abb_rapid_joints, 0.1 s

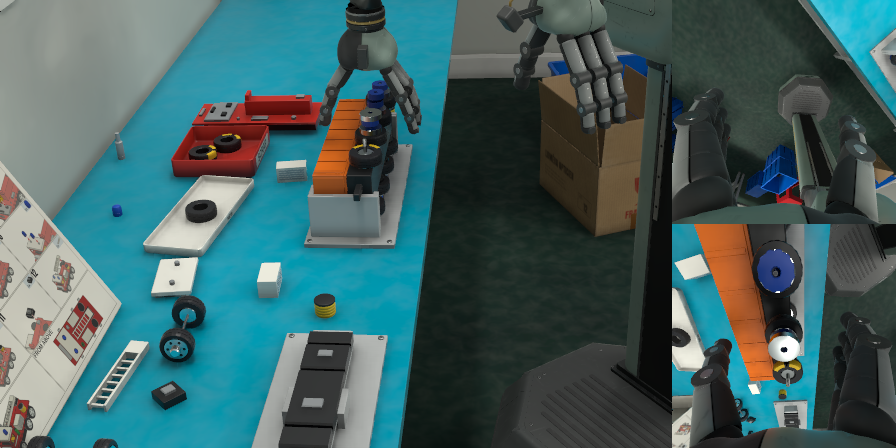R joints 120 37 -119 123 -69 14 30, 448 -175 157, 1 0 -100, -79 62 -1, 126, tips 0 -73 146, 23 70 148, 0 71 147, -23 70 150. L joints -27 137 50 124 -74 40 -109, 421 243 318, 0 0 -100, 0 -100 0, 126, tips 0 76 145, 23 -74 147, 0 -74 147, -23 -74 147. Torso joints 686. Base. Camera 1194 1143 808, -40 -78 -49, -87 49 -7
T_ROB_R: MoveAbsJ [120.1,37.3,-118.9,122.7,-69.2,14.0,30.0], vmax, fine, tool0;
T_ROB_R: g_MoveTo 126.1;
T_ROB_R: Set_thumb [0.0,-73.2,145.5];
T_ROB_R: Set_index [23.0,70.5,147.8];
T_ROB_R: Set_middle [0.0,71.4,146.7];
T_ROB_R: Set_ring [-23.0,69.5,149.9];
T_ROB_L: MoveAbsJ [-27.1,136.8,50.4,123.9,-73.8,39.6,-109.2], vmax, fine, tool0;
T_ROB_L: g_MoveTo 126.1;
T_ROB_L: Set_thumb [0.0,75.7,144.9];
T_ROB_L: Set_index [23.0,-74.1,146.5];
T_ROB_L: Set_middle [0.0,-74.1,146.5];
T_ROB_L: Set_ring [-23.0,-74.1,146.5];
Set_torso [686.4];
Set_base [0.0,0.0,0.0];

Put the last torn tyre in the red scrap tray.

T_ROB_R: MoveAbsJ [121.8,37.1,-117.6,122.4,-70.6,16.5,30.0], vmax, fine, tool0;
T_ROB_R: g_MoveTo 109.2;
T_ROB_R: Set_thumb [0.0,-63.6,145.0];
T_ROB_R: Set_index [23.0,61.8,146.8];
T_ROB_R: Set_middle [0.0,60.3,146.7];
T_ROB_R: Set_ring [-23.0,62.8,146.6];
Set_base [-0.1,0.0,0.0];
